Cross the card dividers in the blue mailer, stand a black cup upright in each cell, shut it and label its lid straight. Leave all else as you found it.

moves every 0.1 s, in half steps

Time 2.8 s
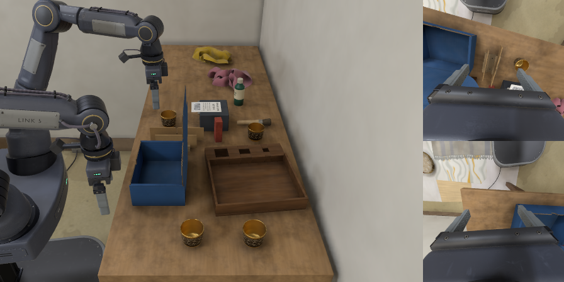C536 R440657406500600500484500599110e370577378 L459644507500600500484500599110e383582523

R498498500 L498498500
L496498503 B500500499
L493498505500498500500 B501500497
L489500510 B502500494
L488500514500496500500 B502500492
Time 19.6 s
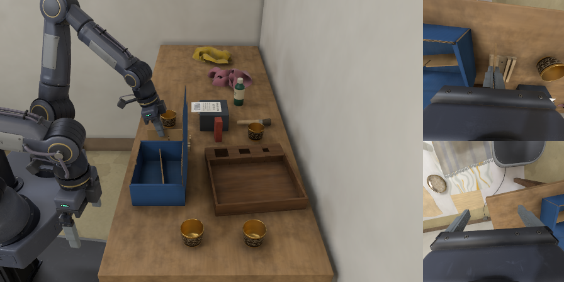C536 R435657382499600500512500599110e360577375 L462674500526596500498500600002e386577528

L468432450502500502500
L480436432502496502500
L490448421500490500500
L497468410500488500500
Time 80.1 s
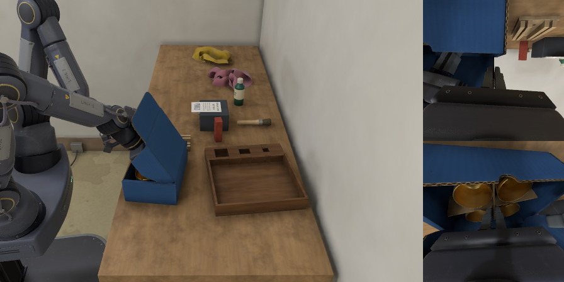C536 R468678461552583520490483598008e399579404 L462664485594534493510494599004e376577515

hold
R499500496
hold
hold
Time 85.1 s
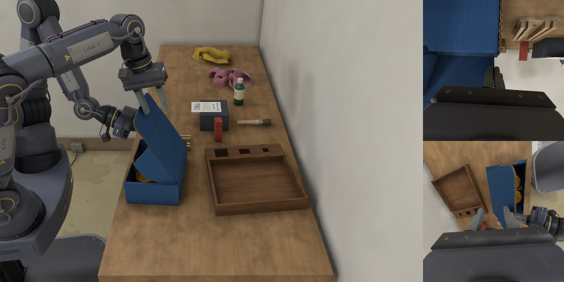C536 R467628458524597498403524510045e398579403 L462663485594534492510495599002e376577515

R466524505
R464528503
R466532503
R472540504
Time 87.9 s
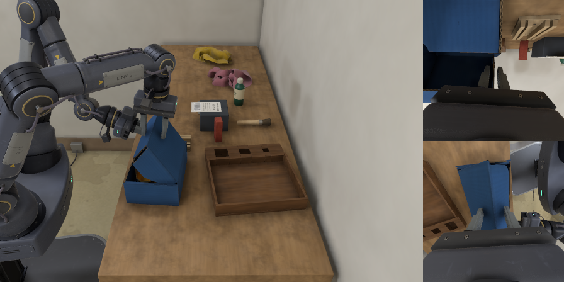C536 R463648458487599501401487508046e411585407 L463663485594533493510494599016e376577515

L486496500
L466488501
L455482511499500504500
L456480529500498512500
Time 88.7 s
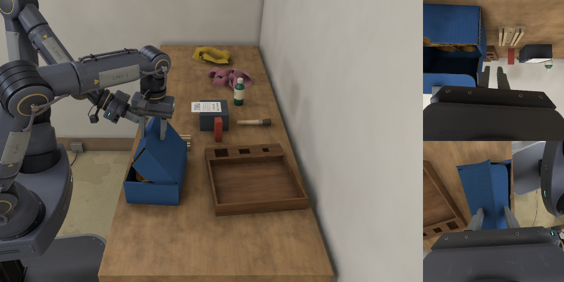C536 R463649458493600501401493508046e409584406 L453659496585553496508495600016e354575530

R490520497499502480500 L501492522500500524500
R488518498498502476500 L503494520501498522500
R486520498498502474500 L503494518502498524500
R484522498498502474500 L500496516500498526500
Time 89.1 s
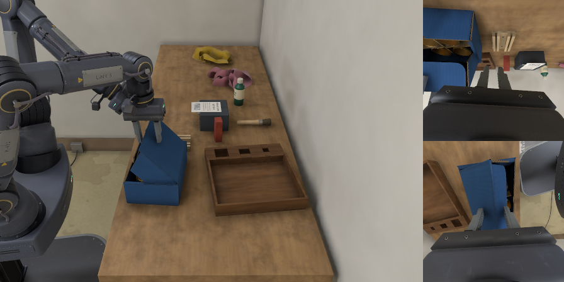C536 R460653458509600500401509509046e402580403 L454657501575567497508496600019e351576532

R484524498498500474500 L500494516500498528500
R486522498498500476500 L501494518501498532500
R488518498497500480500 L501494518499498536503
R492512499498500488500 L501494518499500536500
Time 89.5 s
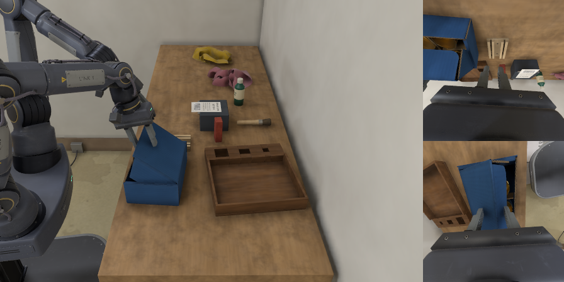C536 R457658459527596498404527508046e396578401 L455656505557582498507498600019e354576531

R496506499499500492500 L501492520499500536500
R498504498 L501490520499498536500
R498504498500502498500 L499490518501498534500
L498492516500498528500
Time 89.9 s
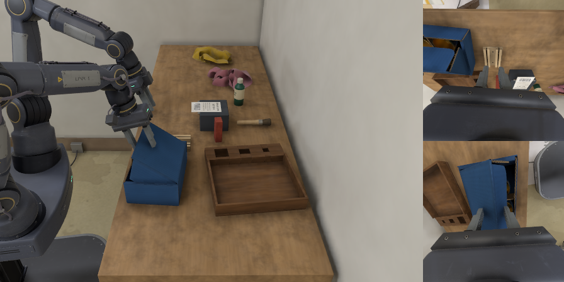C536 R456659459531595498405531508046e395577400 L455654509533594498506500600022e363576528

L500492512499498520500
R500500498500500500500 L499494508500498512500
L499496504501500508500
hold
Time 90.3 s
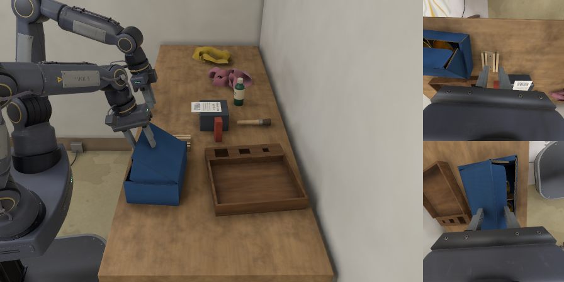C536 R456659459531595498405531508046e394577400 L455653511522598498505501600022e368576526

L498498500500500502500
L498500500
hold
hold
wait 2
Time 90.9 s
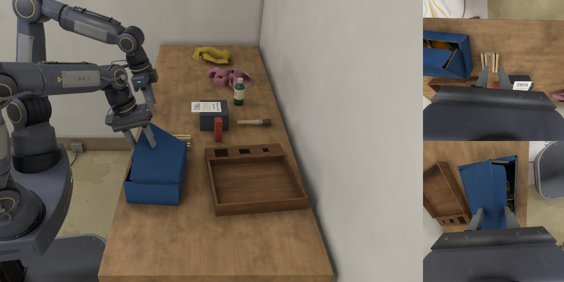C536 R456659459531595498405531508046e395577400 L455653512521598498505501600022e368576526

R498506498499500494500
R496510499498500488500
R494514499498502486500
R492516497498502486500
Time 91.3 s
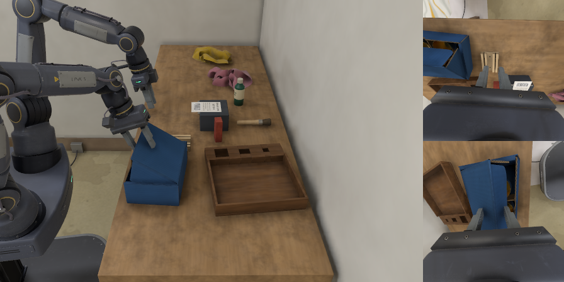C536 R456660459536593497407536508046e393577400 L455653512521598498505500600022e368576526

R492518497499500490500
R492518497499500496500
R490518497500500500500
R490518497500500502500
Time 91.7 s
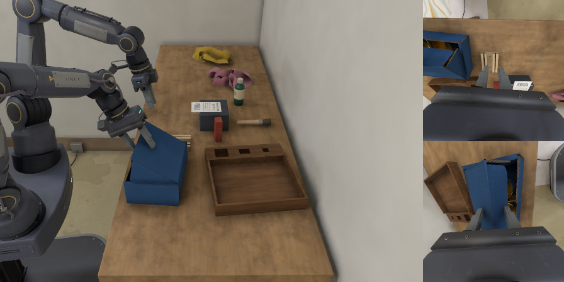C536 R456661459546589496411546508049e391576400 L455653512521598498505501600022e368576526

hold
hold
hold
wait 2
R492512497500502512500
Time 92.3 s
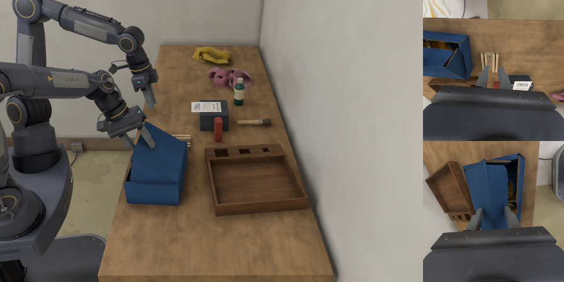C536 R456661459547588497412547508049e391576400 L455653512521598498505500600022e368576526

R495506497501502518500 L495498497
R499496496500502528500 L486500484501498492500
R505486495501502532500 L469500466502498484495
R514476496503502534500 L452500448500498476500
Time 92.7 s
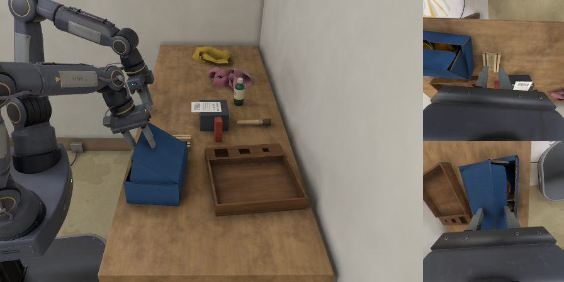C536 R456660458535594496407535508046e394577400 L453653510525597499505500600022e363576527

R518470497504500538500 L442504434500496470492
R518470499504500538500 L445508425499496466500
R522470499504502538500 L453510416501496464497
R524472498503500536500 L476516406499496468500
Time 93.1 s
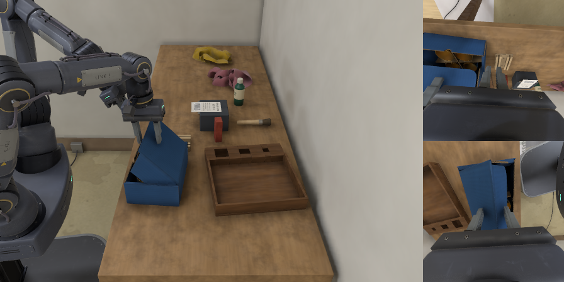C536 R461652458505600499401505509046e404581404 L441655493550586500502499600011e350576533

R524476498505500534500 L498520405500494470500
R522482499504500530500 L508522404500494472500
R518486499503500524500 L512522403498496472500
R510490501502500514500 L513518421499498478500
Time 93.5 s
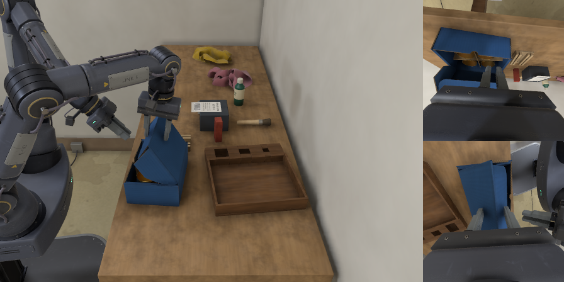C536 R466648458483598502402482509046e414587408 L442660472568574502498499600011e358573519

R504494499501500508500 L509514440499498482503
R502496500 L504508461498498488500
R502498500500500502500 L501504480499498494500
R500498500500502502500 L501500492499500496500
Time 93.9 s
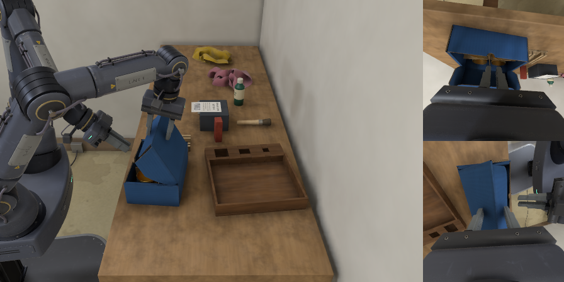C536 R467647457478598502403478509046e417588409 L443662462574567502497500600011e362573509

L500500498500500498503
L498498502498500500495
hold
L498500500500500500500
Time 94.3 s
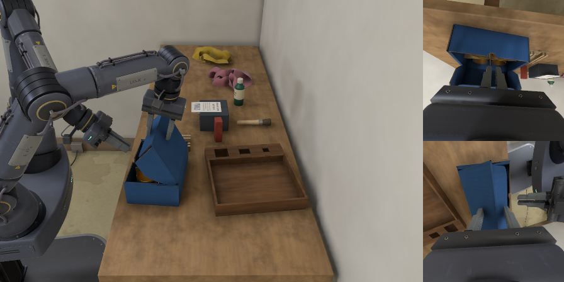C536 R467647457478597503403478509046e417589410 L443662462574567502497501600009e362573509

L498500500
hold
hold
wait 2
L518508497501498496500
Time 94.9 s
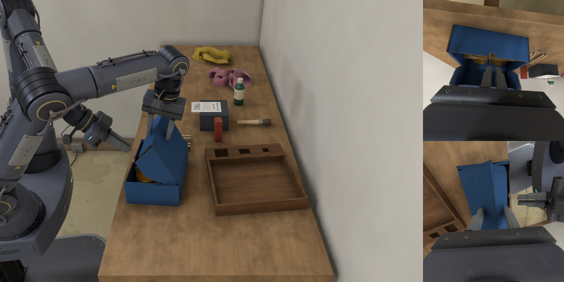C536 R467647457478597503403478509046e417589410 L443662462574567502497500600009e362573508

L539516492501494490500
L551522490500494488500
L551522490502494488500
L549522493500494488500
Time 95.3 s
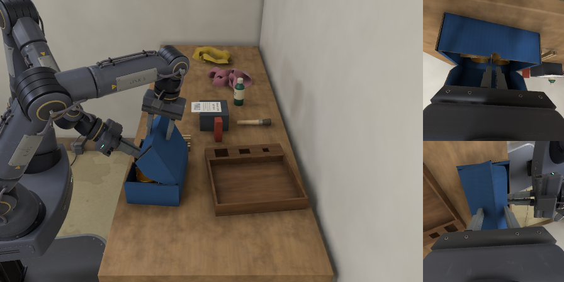C536 R467647457478597503403478509046e417589410 L453667460579561506493500600009e369575497

L546524495501496490500
L538524500e530516459
L529524502
L521522503
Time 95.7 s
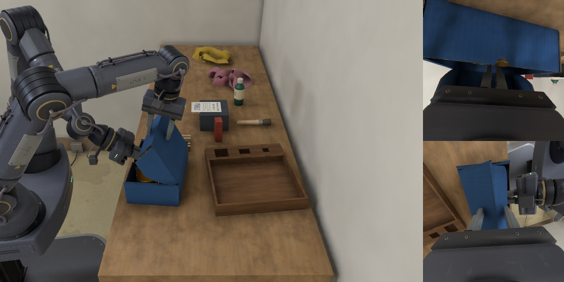C536 R467647457478597503403478509046e417588409 L462672460582557508491500600009e376579488

L514518502
L510514501
L506512501
L504508501
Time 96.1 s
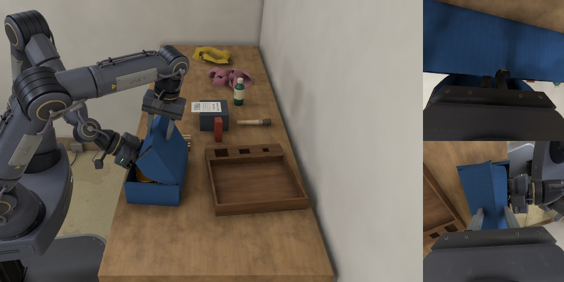C536 R467647457478597503403478509046e417588409 L465676460582557508491500600009e379581485

L504502499
L504498497
L501498496
L499498494
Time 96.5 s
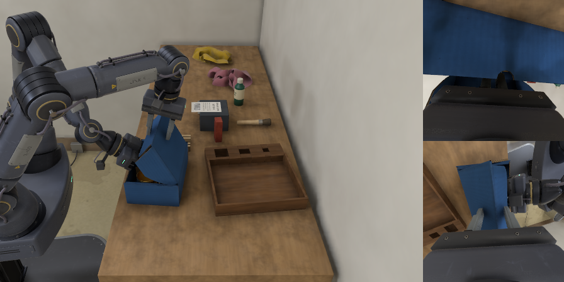C536 R467647457478597503403478509046e417588409 L466677459582557507491500600009e380581485

hold
L497498496
hold
hold
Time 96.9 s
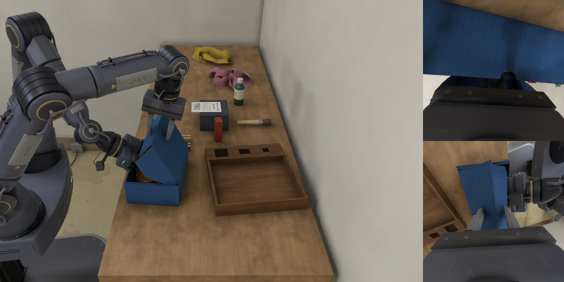C536 R467647457478597503403478509046e417588409 L466677458582557507491500600009e380581484

hold
hold
L500500502500496500500
L503500504500494500500
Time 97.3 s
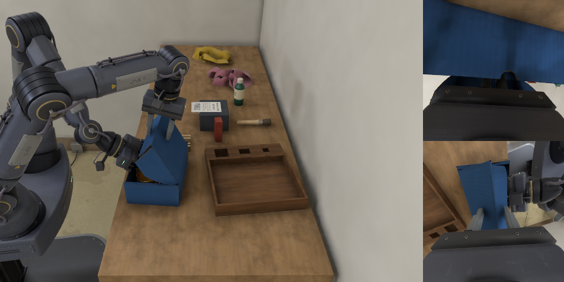C536 R467647457478597503403478509046e417588409 L466677459582557508490500599009e380582484

L502500500
L500500498500498500500
hold
hold
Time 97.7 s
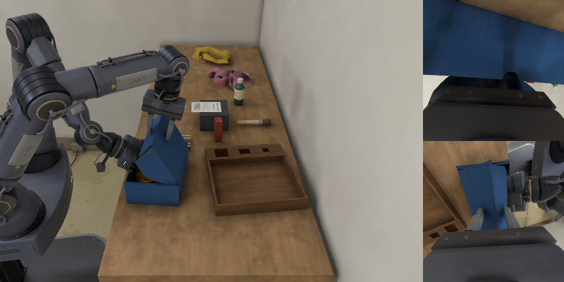C536 R467647457478597503403478509046e417588409 L467677458581557510488500599009e381582483

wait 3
L498498500
hold
L496498503
L494496503
L492488501
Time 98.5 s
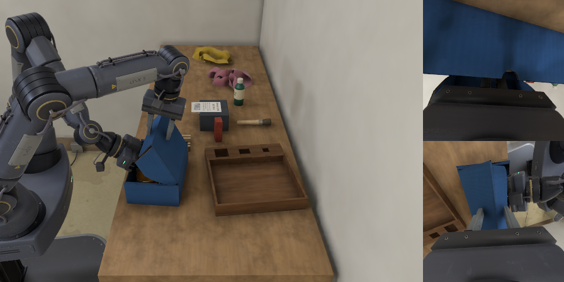C536 R467647457478597503403478509046e417588409 L466676459581557510488500599009e380582484

L490482499
L478476499
L465470497
L455468497499502508500
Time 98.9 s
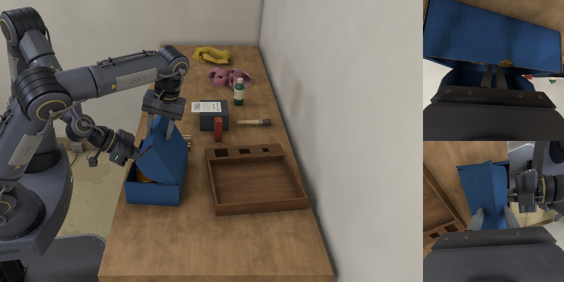C536 R467647457478597503403478509046e417588409 L461671458581558510488500599009e376579487

L453472499498504516500
L454476501497506521500
L460480500497508523500
L472484500498506516500
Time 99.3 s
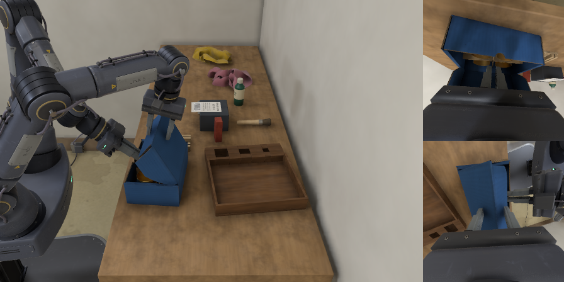C536 R467647457478597503403478509046e417588409 L452666458572570505493500600009e370575499

L480488499499504510500
L488494500499502508500
L492496501
hold
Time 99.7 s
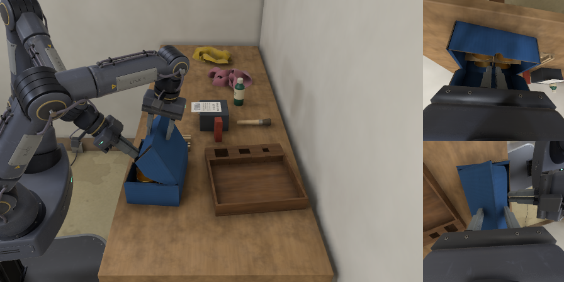C536 R467647457478597503403478509046e417588409 L449665458568573504494500600009e369574503

hold
hold
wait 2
L479492511500500502500
L459482524
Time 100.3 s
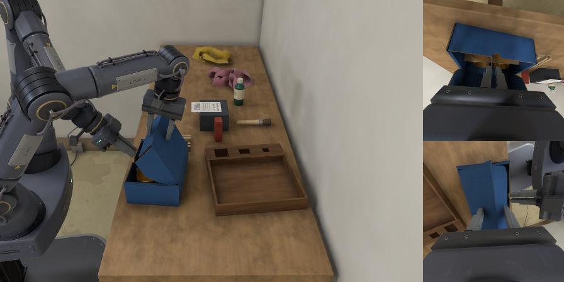C536 R467647457478597503403478509046e417588410 L448664459568573504494500600009e368574505

L448472544499502504500
L447470562499504510500
R494504501499500494500 L462474582500504514500
R488508502498500486500 L483480593501504518500
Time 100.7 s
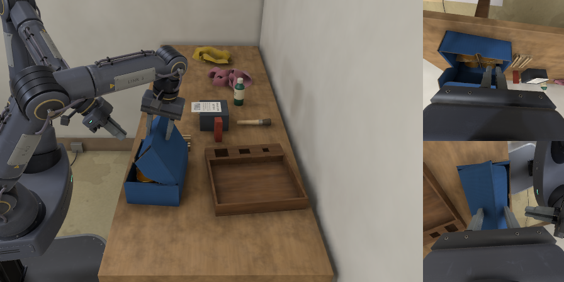C536 R466647457481598502402481509046e416588409 L438658475562578502497500600009e357574522

R480514503497500478500 L495482602501504522500
R476520502498500472500 L499484601502504524504
R474524502497500466500 L510484598500506526500
R474524502497500466500 L526484591500506528510
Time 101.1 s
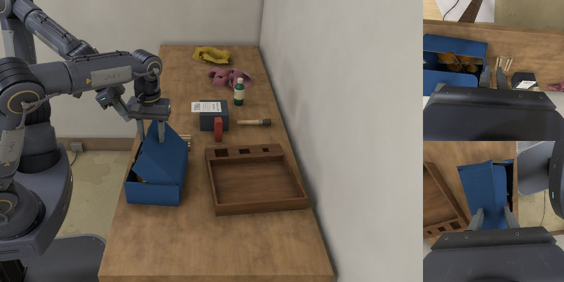C536 R461652458503600499400503509046e406582405 L440655497546589500500500600018e349576534

R476526502497500464500 L543484585500508530500
R478528501499500466500 L549488572501508532504
R480530499499500466500 L547490558502506528500
R482530499497500468500 L537492543501506520500
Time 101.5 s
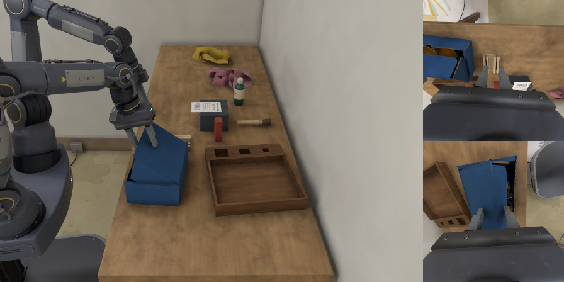C536 R457659458529596498405529509046e396578401 L450652511525597498505500600023e360575530

R486524500498500472500 L522494527500504512500
R490520499499500480500 L510496513501502506500
R492514499498500488500 L503498504
R496508499499500494500
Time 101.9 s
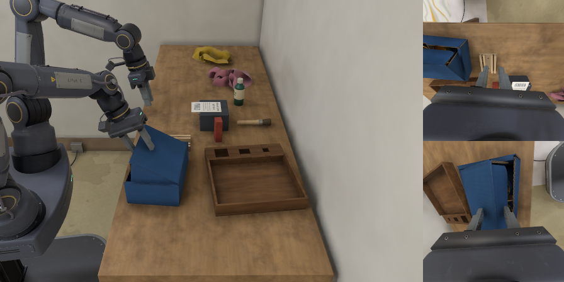C536 R455662458542591496410542508046e392576401 L453652514521598498507500600023e365576528

R496504499499500496500 L498498500
R498502498 L498498498500500500500
R498502498
R498502498500500500500
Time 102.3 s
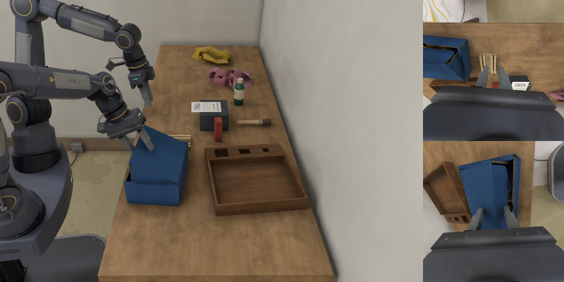C536 R455663458544590496410544508046e392576401 L453652514521598498507500600023e365576528

hold
hold
hold
R494504499500500500508
R490508499500502500516
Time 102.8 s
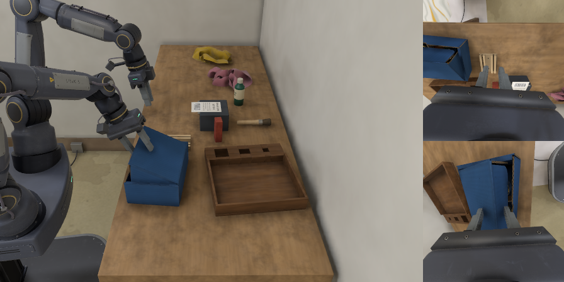C536 R455664458544590496411544508047e392576401 L453652514521598498507500600023e365576528

R488510500 L498498500
R488510500500500502500
R488512500501500508500
R490512501501500510500
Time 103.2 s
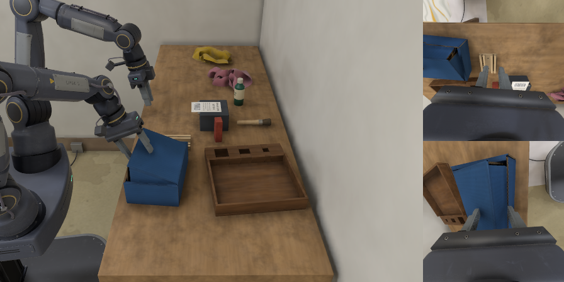C536 R452666459541591496410542509063e392576401 L453652514521598498507500600023e365576528

R492512501501500510500
R494510501
R496504501501500504500
hold
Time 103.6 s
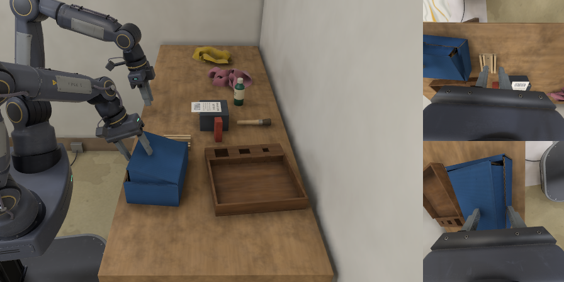C536 R452667459538592497408538509063e393577402 L453652514521598498507500600023e365576528

hold
hold
hold
R494512501501500506500 L503502506494498499500
R492522501500500512500 L508508515487494496500
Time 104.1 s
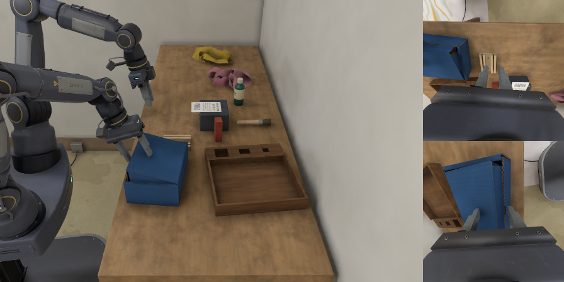C536 R451669459535594497407535509063e394577402 L453652515522598495506504600023e365576529

R492528501500500516500 L516514524477490495500
R494526501502500516500 L519516530471488494500
R496522501502500514500 L521516535468486491500
R498514498501500508500 L524516537466486491500
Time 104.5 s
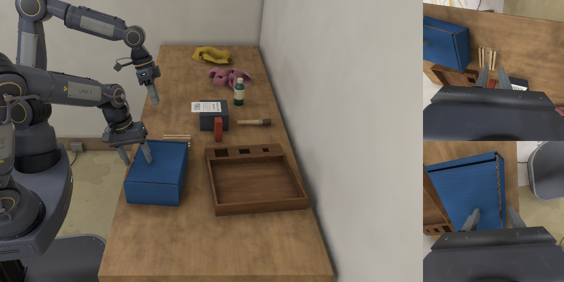C536 R450674459525597498404525510062e398578404 L458656522528593477497525597023e367577532

R498506498 L521516535466486491500
R498498498500500502500 L521516533466486491500
R498478498 L521516533466486491500
R504454499500500502488 L523516533469486492500
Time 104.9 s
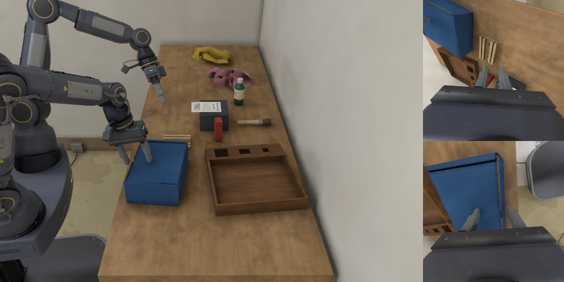C536 R450671459524597498403524510062e398578403 L463660529536583457489549587023e371580537

R531440502501500508500 L521514533469486492500
R561440501500500516474 L521514531466486491500e530520524
R581444502501500520500 L521514531466486491500
R585448504501500520473 L520512529466486491500
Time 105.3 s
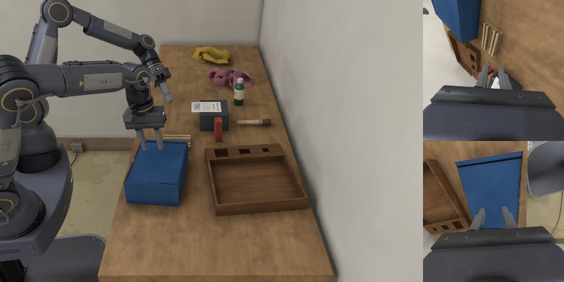C536 R464659459512599499401512510031e403580404 L469663537546568443484570570023e378584543

R573456503501500518500 L519512530467486493500
R561464503502500514500 L519512530467484493500
R538478500501500510500 L516512528468486491500
R520486499 L516510526468486491500
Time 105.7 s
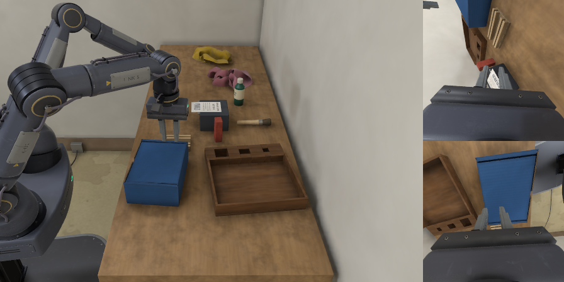C536 R476652460502600500400502510026e414586410 L473666543556549433482586549023e383591550

L516510528466486491500
R500496498500500500497 L516510528466486491500
R500500498500500500497 L516512528467486493500
R500500498 L518510526469486492500
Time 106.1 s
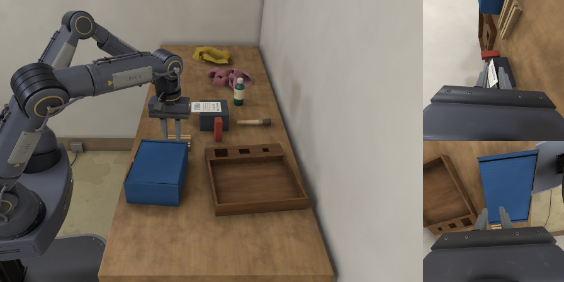C536 R476652460501600500400502510026e415587410 L477669549564531430483595527023e388600558

L516512526469486492500
L514510524471486492500
L509506517477490493500
L506504511483494494500
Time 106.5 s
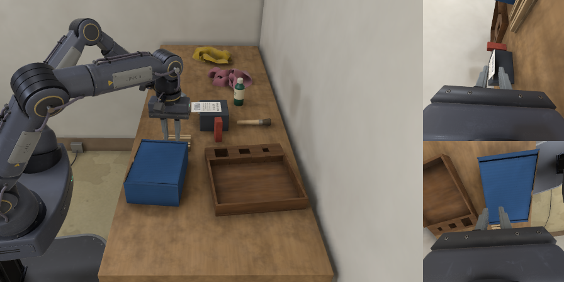C536 R477652460502600500400502510023e415587410 L480671554572511432487599503023e390608565

L503502508492496497500
L502500502496498499500
L500498498
hold
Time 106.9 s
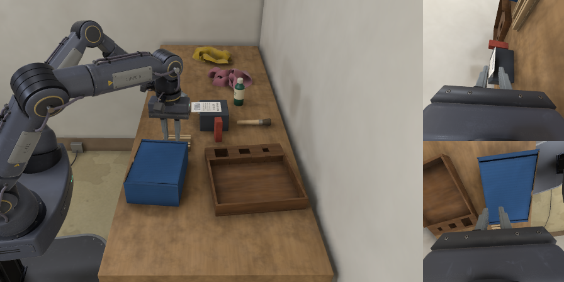C536 R477652460502600500400502510023e415587410 L481672555573509432488599499023e391610566

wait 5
L497498496
R499498496
L499496496
hold
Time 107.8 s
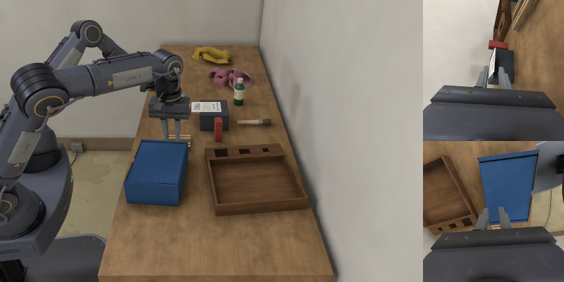C536 R477652460502600500400502510023e415587410 L481672555573509432488599499023e391610566

hold
L510500488
L523502476500500500495
L528504470
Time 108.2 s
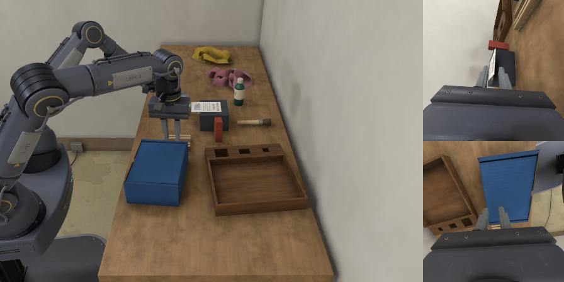C536 R477652460502600500400502510023e415587410 L484672552573509432488599499023e392611566

L525502474500498500493
L518500483
L510498488
L503498493
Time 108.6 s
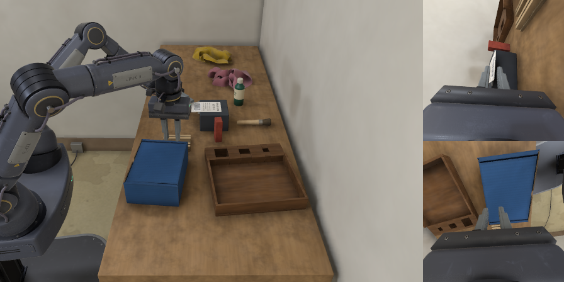C536 R477652460502600500400502510023e415587410 L488672549574508433488599499016e394611564

hold
L498498498500500500484
hold
hold
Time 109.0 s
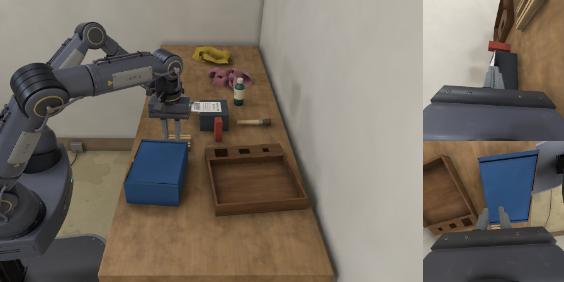C536 R477652460502600500400502510023e415587410 L487672549574508433488599499000e394611564

hold
hold
hold
L502480498
L504456497
